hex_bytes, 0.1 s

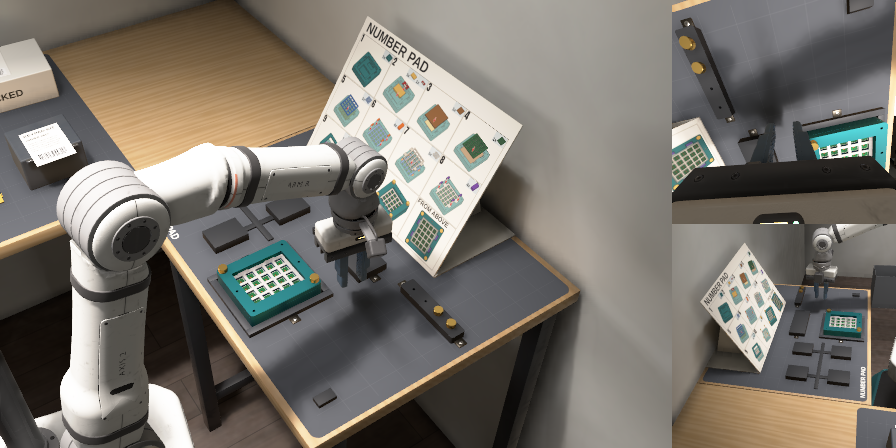R 27 912 844, -1 100 0, -91 -1 -42, 23. Camera 985, 0 69 73, 100 0 0

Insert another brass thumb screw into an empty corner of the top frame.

8DF6E68077EC8117C4C9D
